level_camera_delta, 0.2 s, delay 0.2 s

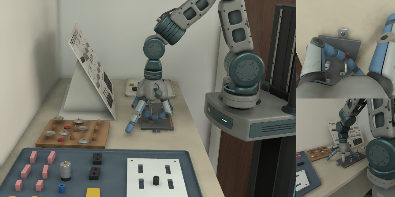R 30 497 1223, 0 100 0, -82 0 57, 10, tips 0 -15 127, 125 0 137, 0 14 128, -124 0 137. Base. Camera 504, 1 32 95, 100 -4 0

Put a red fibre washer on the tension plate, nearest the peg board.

R500497500500500500518t500491500i500500500m500510500r500500500 B500500500
